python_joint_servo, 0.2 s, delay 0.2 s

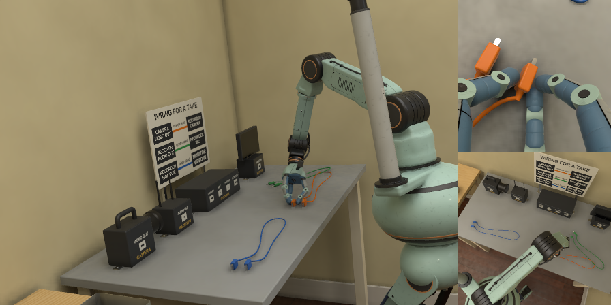R joints 9 53 96 42 62 -69, 407 77 16, -31 63 -71, 90 44 -1, 12, tips 0 -26 147, 8 4 147, -6 4 146. Torso joints 280. Base. Camera -801 1381 587, 75 -64 -20, -66 -74 -12
arm.servo_j([0.155, 0.928, 1.676, 0.740, 1.074, -1.199])
arm.gripper.move(0.012)
arm.move_thumb(0.000, -0.026, 0.147)
arm.move_index(0.008, 0.004, 0.147)
arm.move_middle(-0.006, 0.004, 0.146)
torso.move(0.280)
base.move(0.000, 0.000, 0.000)

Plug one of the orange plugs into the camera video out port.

arm.servo_j([0.154, 0.934, 1.672, 0.739, 1.076, -1.196])
arm.gripper.move(0.000)
arm.move_thumb(0.000, 0.003, 0.135)
arm.move_index(0.006, 0.003, 0.146)
arm.move_middle(-0.018, 0.006, 0.151)
